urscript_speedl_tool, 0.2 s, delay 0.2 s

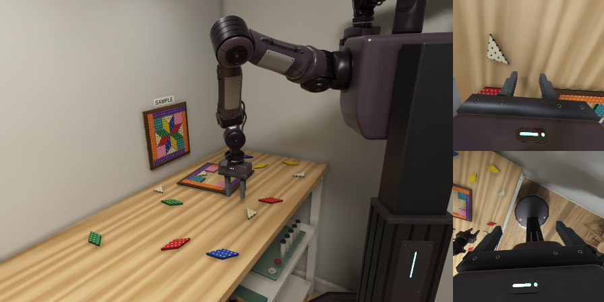R 480 56 1083, 0 100 0, 100 0 -7, 110. L 16 480 905, 0 100 0, -88 0 47, 44. Base. Camera 528, -1 33 94, 100 4 0

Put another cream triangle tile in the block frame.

speedl(in_tool([0.000, 0.000, 0.000, 0.00, 0.00, 0.00]), a=5) # right
rq_move(0) # right
speedl(in_tool([0.092, -0.108, 0.030, 0.03, 0.01, -0.89]), a=5) # left
rq_move(153) # left
set_base([0.000, 0.000, 0.00])
